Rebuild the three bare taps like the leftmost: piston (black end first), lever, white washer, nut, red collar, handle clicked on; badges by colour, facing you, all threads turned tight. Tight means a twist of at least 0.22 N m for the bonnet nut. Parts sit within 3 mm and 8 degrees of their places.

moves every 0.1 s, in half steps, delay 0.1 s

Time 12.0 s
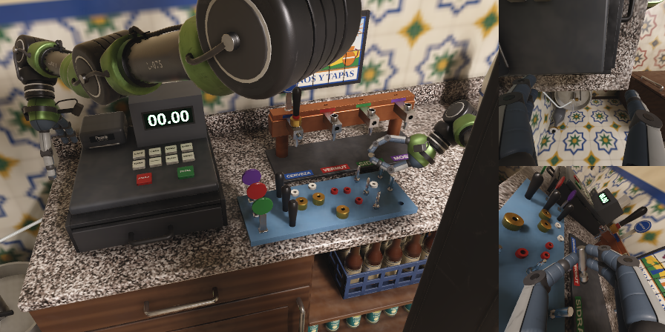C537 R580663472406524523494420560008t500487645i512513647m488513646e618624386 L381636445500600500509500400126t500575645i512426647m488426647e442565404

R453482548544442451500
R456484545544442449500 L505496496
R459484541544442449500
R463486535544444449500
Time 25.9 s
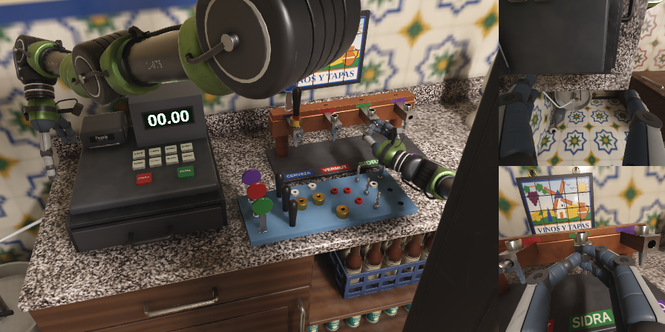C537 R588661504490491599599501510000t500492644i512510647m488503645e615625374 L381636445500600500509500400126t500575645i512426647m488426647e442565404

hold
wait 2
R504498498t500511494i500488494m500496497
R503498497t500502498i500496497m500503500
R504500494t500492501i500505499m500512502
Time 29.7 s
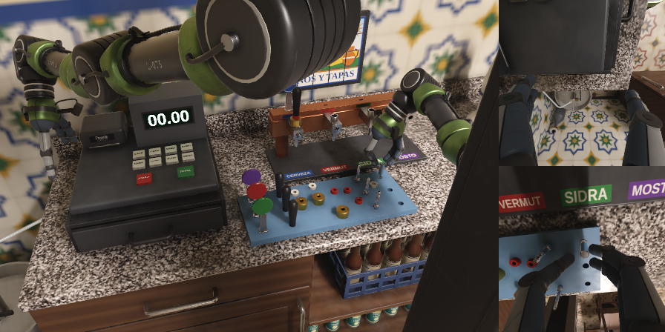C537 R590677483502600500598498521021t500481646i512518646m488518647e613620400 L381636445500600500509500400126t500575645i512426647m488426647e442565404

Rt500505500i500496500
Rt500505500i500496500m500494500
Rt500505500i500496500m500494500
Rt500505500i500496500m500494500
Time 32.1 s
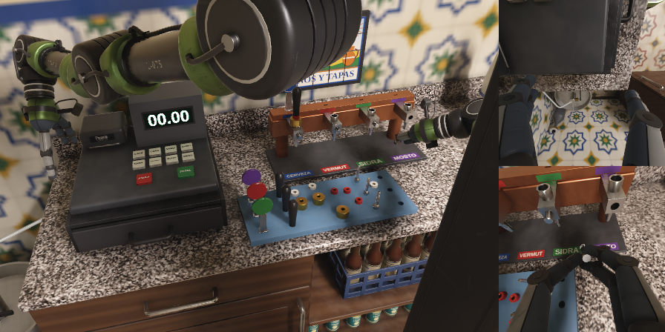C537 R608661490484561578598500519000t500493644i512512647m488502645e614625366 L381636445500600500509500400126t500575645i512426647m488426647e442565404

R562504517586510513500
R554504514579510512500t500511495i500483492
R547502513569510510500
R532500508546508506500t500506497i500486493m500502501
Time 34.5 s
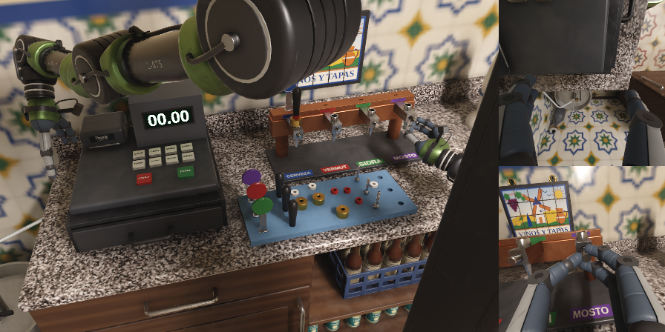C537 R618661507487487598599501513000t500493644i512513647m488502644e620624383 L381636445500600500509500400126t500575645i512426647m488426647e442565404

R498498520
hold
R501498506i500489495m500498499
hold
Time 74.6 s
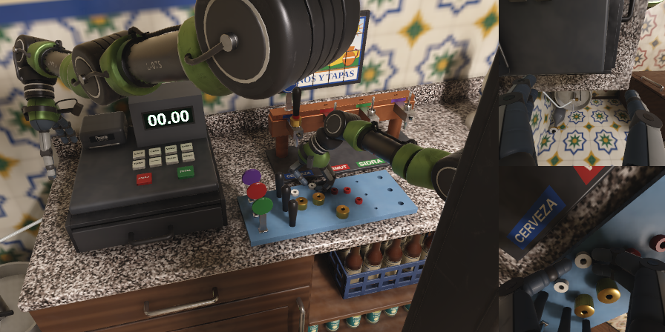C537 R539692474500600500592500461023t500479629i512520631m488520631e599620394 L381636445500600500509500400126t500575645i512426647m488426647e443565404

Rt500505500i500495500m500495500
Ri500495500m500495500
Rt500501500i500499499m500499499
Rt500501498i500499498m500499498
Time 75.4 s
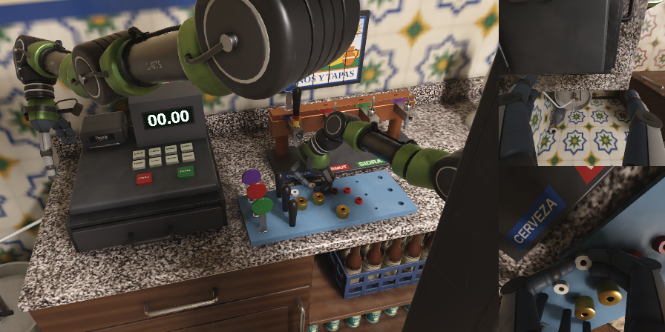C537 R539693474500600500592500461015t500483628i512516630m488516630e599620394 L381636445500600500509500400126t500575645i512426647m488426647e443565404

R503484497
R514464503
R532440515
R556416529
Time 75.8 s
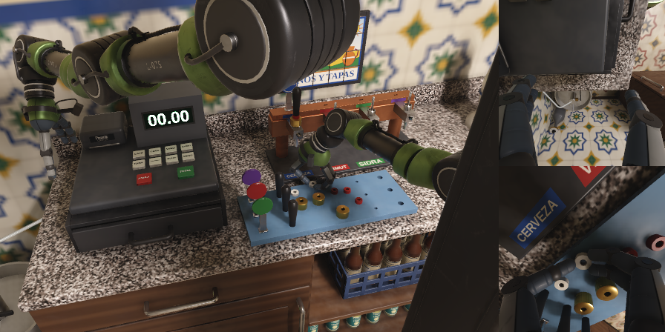C537 R540689475500600500592500461015t500483629i512516630m488516631e600621394 L381636445500600500509500400126t500575645i512426647m488426647e443565404

R575396540502500499500
R590384549
R595380555504502498500
R598380563
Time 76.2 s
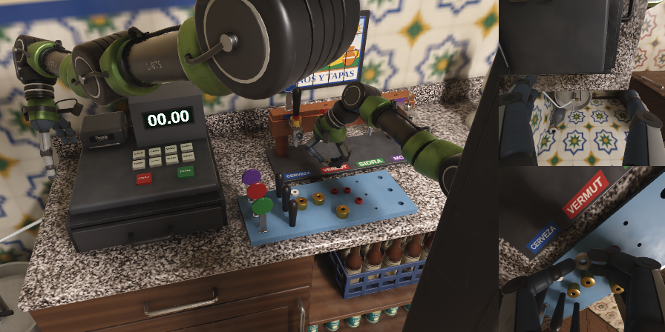C537 R551673481500600501592501461015t500483629i512516630m488516631e603621394 L381636445500600500509500400126t500575645i512426647m488426647e443565404

R600382566501502497500
R600386571
R600390577501502497500
R599400586
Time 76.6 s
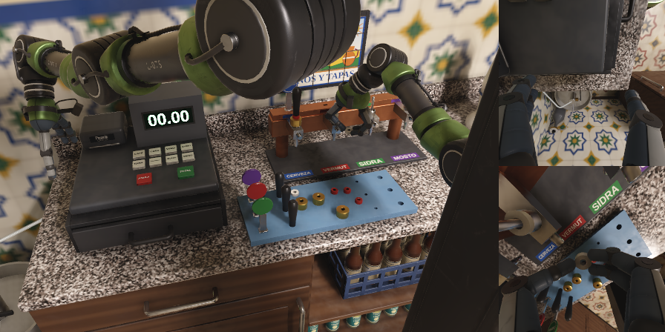C537 R567654493501600502592500460015t500483629i512516630m488516631e605619401 L381636445500600500509500400126t500575645i512426647m488426647e443565404

R599410595499500498500
R590432599496498500500
R575458594494498502500
R553480573
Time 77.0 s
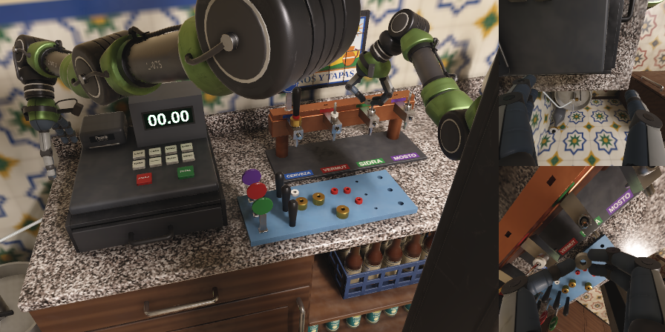C537 R582640508501600501592499461015t500483629i512516630m488516631e608612417 L381636445500600500509500400126t500575645i512426647m488426647e442565404

R531492543
R514496518
hold
hold
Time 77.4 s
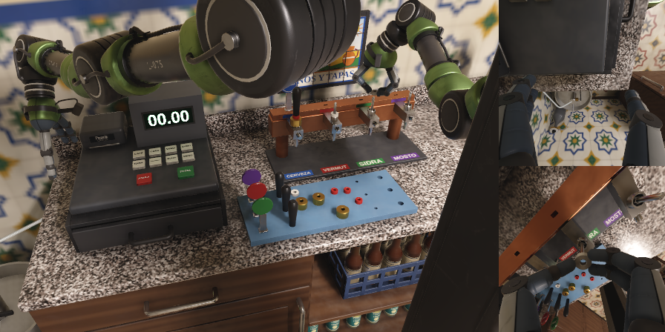C537 R587639516500600500592500461015t500483629i512516630m488516631e610606425 L381636445500600500509500400126t500575645i512426647m488426647e442565404

hold
R502502499501498502500
R502506499502498504500
R502510499
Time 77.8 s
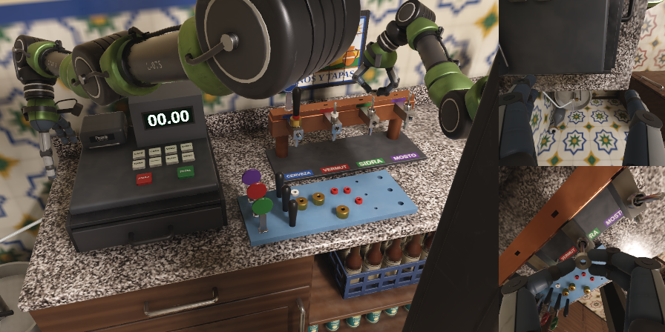C537 R587639516500600500592500461015t500483629i512516630m488516631e610606426 L381636445500600500509500400126t500575645i512426647m488426647e442565404

R501514497502500504500
R501518497
R503524497
R503534497
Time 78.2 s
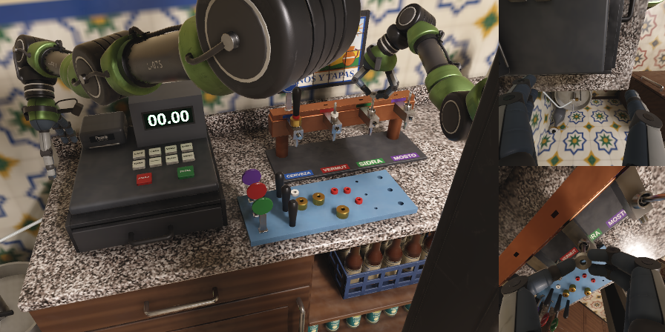C537 R587642516498600501592502461015t500483629i512516630m488516631e611607425 L381636445500600500509500400126t500575645i512426647m488426647e442565404

R504544498
R504548498
R503544497
R503534497
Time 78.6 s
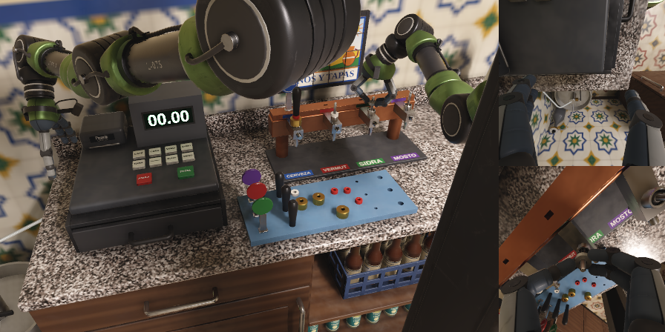C537 R587649516498600501592502461015t500483629i512516630m488516631e611607424 L381636445500600500509500400126t500575645i512426647m488426647e442565404

R501522497
R502512499
hold
hold
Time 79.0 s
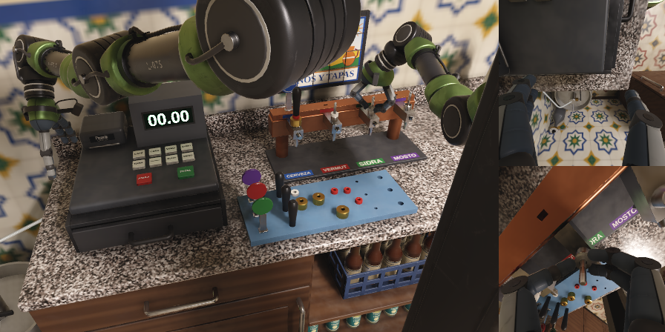C537 R587653516498600501592502461015t500483629i512516630m488516631e611608423 L381636445500600500509500400126t500575645i512426647m488426647e442565404

hold
R503498497i500499500
R503496497t500501500m500499500
R503494497t500499500i500501500m500501500
R502492499t500498500i500502500m500502500
R502482499t500496500i500504500m500504500
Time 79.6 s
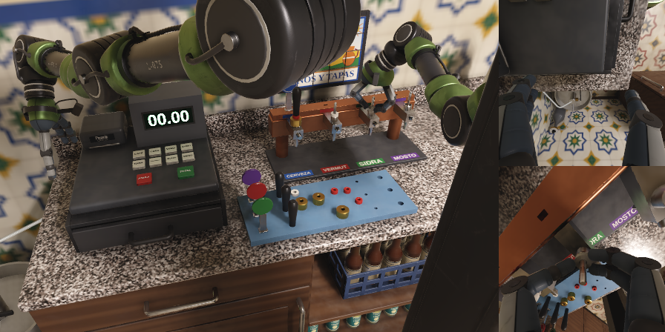C537 R587652516498600501592502461017t500483629i512517631m488516631e611608423 L381636445500600500509500400126t500575645i512426647m488426647e442565404

R501472493t500500499i500500499m500501500
R491476469500492500500t500494500i500506500m500506500
R479492440500482500500t500490500i500510500m500511500
R461518403500472500500
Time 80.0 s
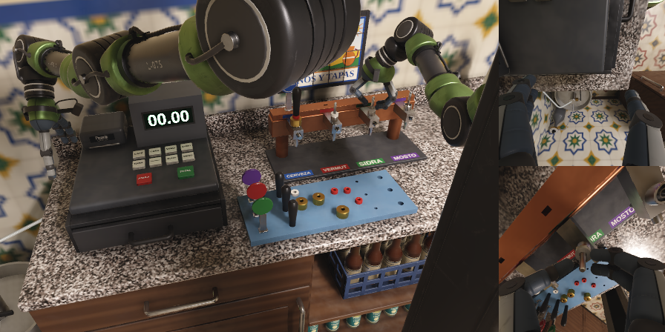C537 R586649514498600501593502463024t500479629i512520630m488520631e611608422 L381636445500600500509500400126t500575645i512426647m488426647e442565404

R450540378500466500500
R442556364500460500500i500503500
R440564358500456500500
R440568358499454498500
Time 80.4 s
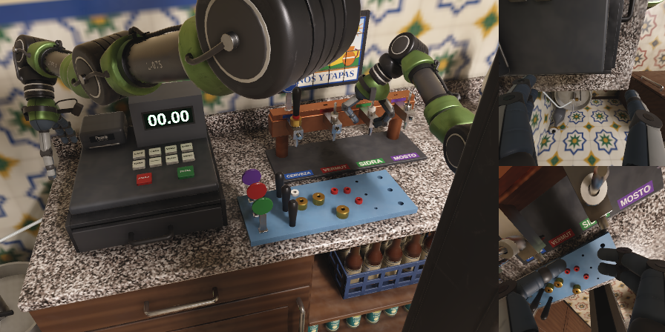C537 R578655495498600501598502482041t500471629i512528631m488529631e609616409 L381636445500600500509500400126t500575645i512426647m488426647e442565404

R441570360499452498500
R441570360498452496500
R443568359498454496500
R442568357499456498500
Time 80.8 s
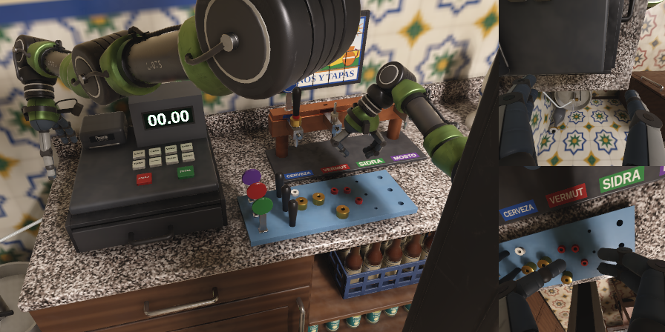C537 R567667472500600501600500509041t500470629i512529631m488529631e609622392 L381636445500600500509500400126t500575645i512426647m488426647e442565404

R443566361499458498500
R451560373499464498500
R459550393499470498500
R475532430498480501500
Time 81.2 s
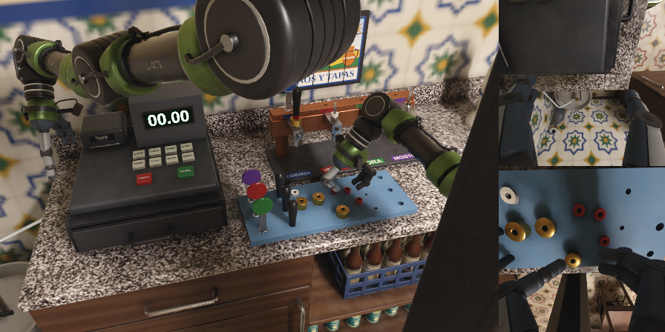C537 R559677453501600501596498530041t500470629i512529631m488529631e611625378 L381636445500600500509500400126t500575645i512426647m488426647e443565404

R489516463
hold
hold
R501500497500500500500
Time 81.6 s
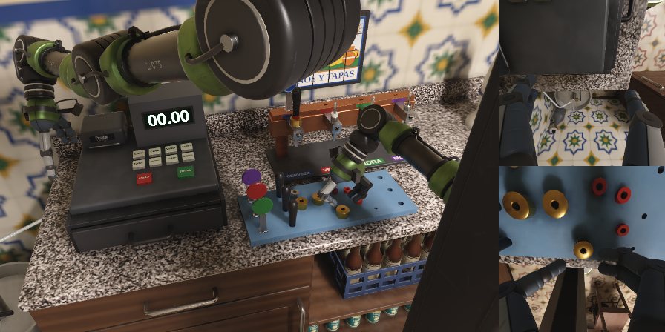C537 R555681444501600501593499538041t500470629i512529631m488529631e612625374 L381636445500600500509500400126t500575645i512426647m488426647e443565404

hold
hold
R504512498
R504526500
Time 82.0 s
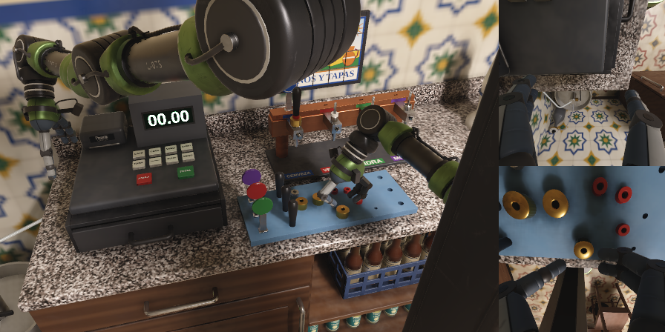C537 R555681444502600501593498538041t500470629i512529631m488529631e612625374 L381636445500600500509500400126t500575645i512426647m488426647e443565404

R504538500
R504544500
R504542498
R504536498t500504501i500496500m500496500
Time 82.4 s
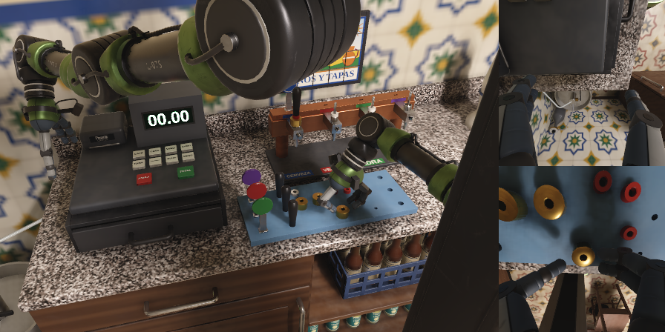C537 R555687444502600500593498538041t500470629i512529631m488529631e612625374 L381636445500600500509500400126t500575645i512426647m488426647e443565404

R502524499i500495500m500495500
Rt500505500i500495500m500495500
R502504499t500505500i500495500m500495500
Rt500505500i500495500m500495500
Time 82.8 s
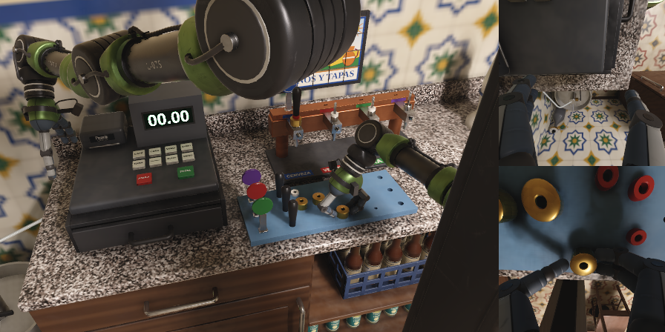C537 R555691444502600500593498538033t500475630i512524631m488525631e612625374 L381636445500600500509500400126t500575645i512426647m488426647e442565404

Rt500505500i500495500m500495500
Rt500500499i500499500m500495500
Rt500502498i500499499m500499499
Rt500505497i500497498m500498498
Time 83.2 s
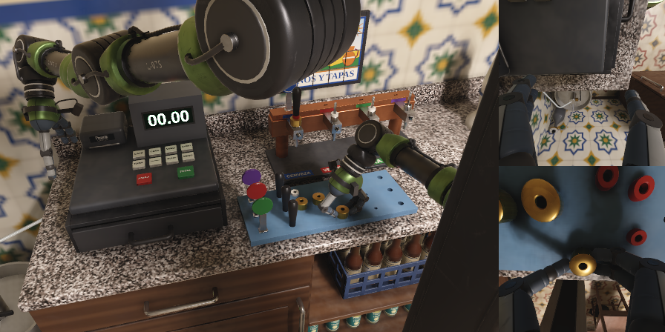C537 R555691444502600501593498538027t500477630i512522631m488521631e612625374 L381636445500600500509500400126t500575645i512426647m488426647e442565404

Rt500508497i500495498m500497498
R502498499t500506498i500496499
R502492499
R502484499
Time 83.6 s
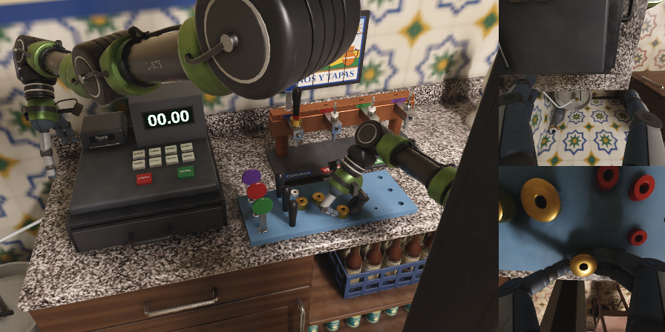C537 R555691444502600501593498538026t500479629i512522631m488521631e612625374 L381636445500600500509500400126t500575645i512426647m488426647e442565404

R504466509i500496498
R506444530503500501500
R509418557504500500500
R513398581507500501500i500495498m500496498
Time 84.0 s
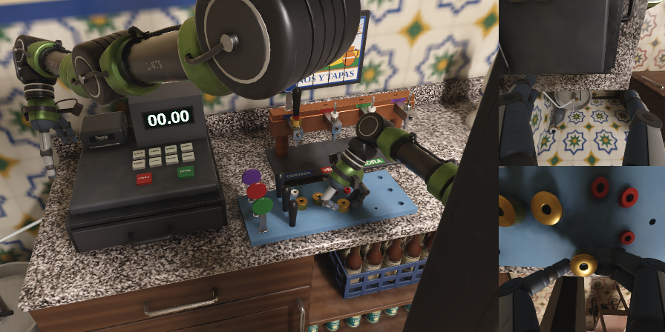C537 R556685447501600501593498538026t500479629i512522631m488521631e611625375 L381636445500600500509500400126t500575645i512426647m488426647e442565404

R514386599507500501500t500506498m500495498
R516380609507500501500i500494498
R515380613507498501500
R514382616507498501500t500506497
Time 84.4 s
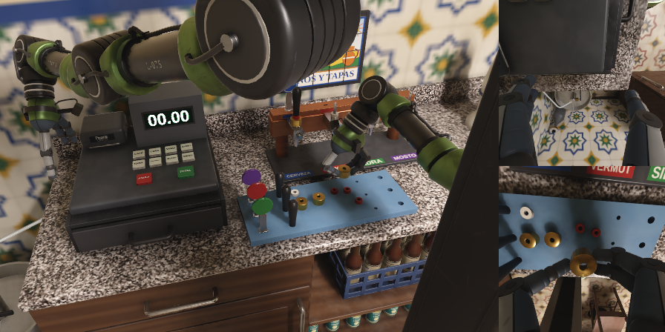C537 R558667463500600505593498538025t500479629i512522631m488521631e608624386 L381636445500600500509500400126t500575645i512426647m488426647e442565404

R511388619506496499500
R509394624504494500500
R508402631502490499500
R502412638499486498500
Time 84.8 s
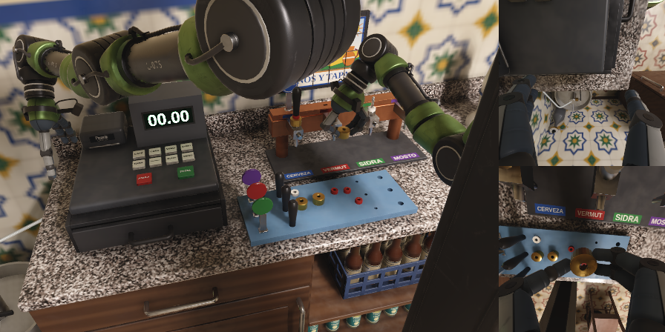C537 R559649483500600508592497540025t500479629i512522631m488521631e603618404 L381636445500600500509500400126t500575645i512426647m488426647e443565404

R499430635495482498500
R494452620488476497500
R494472589488476497500
R497484549
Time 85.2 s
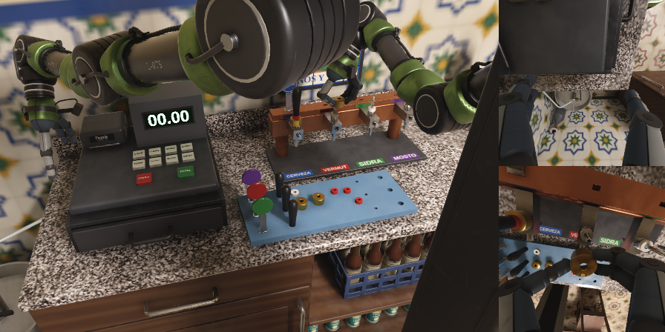C537 R558639505501600504587498550025t500479629i512522631m488521631e598603427 L381636445500600500509500400126t500575645i512426647m488426647e443565404

hold
R503496501500496500500
hold
hold
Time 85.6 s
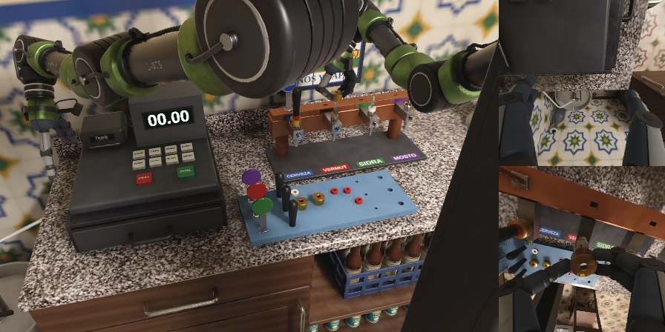C537 R558638509501600501584498555025t500479629i512522631m488521631e596595435 L381636445500600500509500400126t500575645i512426647m488426647e443566404

R504498498
hold
R504500498503502497500
R504502498506502493500
